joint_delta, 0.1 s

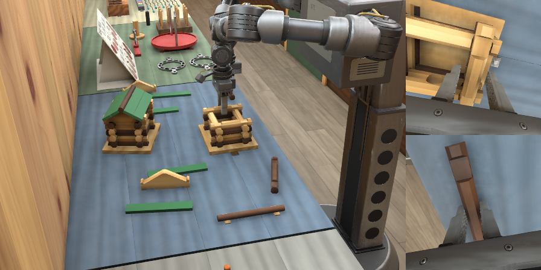R joints 94 62 -123 128 -65 -16 -117, 355 -387 16, 0 0 -100, 100 -2 0, 21. L joints 100 -10 -110 90 -68 9 11, 455 -57 92, 1 0 -100, 1 -100 0, 40. Torso joints 739. Base. Camera 789 1429 838, -15 -86 -49, -98 19 -4

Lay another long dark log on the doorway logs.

R521504506517480515517479 L514505512510492510505500 B500500500
